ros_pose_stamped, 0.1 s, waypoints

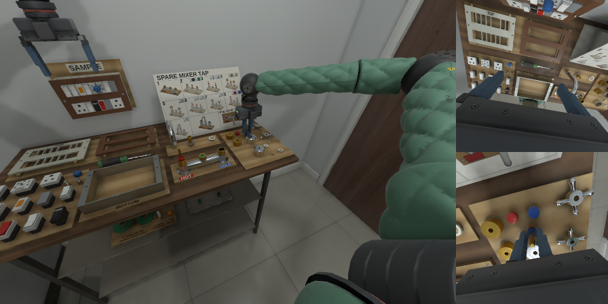R 732 -386 884, 0 0 -100, 1 -100 0, 20. L 827 185 1176, 0 0 -100, 0 -100 0, 110. Base. Head -23 38. Camera 142 -36 1294, 72 -31 -62, -39 -92 0
right_pose: {position: {x: 0.7322, y: -0.3859, z: 0.8839}, orientation: {x: 1.000, y: 0.006, z: 0.000, w: 0.002}}
right_gripper: {position: 0.0200}
left_pose: {position: {x: 0.8273, y: 0.1851, z: 1.1763}, orientation: {x: -1.000, y: 0.000, z: 0.001, w: 0.001}}
left_gripper: {position: 0.1100}
base: {forward: 0.0000, left: 0.0000, turn_left: 0.000}
head: {pan: -0.402, tilt: 0.663}

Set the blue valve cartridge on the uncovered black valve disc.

right_pose: {position: {x: 0.7322, y: -0.3856, z: 0.8828}, orientation: {x: 1.000, y: 0.009, z: 0.000, w: 0.002}}
right_gripper: {position: 0.0000}
left_pose: {position: {x: 0.8275, y: 0.1851, z: 1.1762}, orientation: {x: -1.000, y: 0.000, z: 0.001, w: 0.001}}
base: {forward: 0.0001, left: -0.0006, turn_left: 0.000}
head: {pan: -0.391, tilt: 0.662}
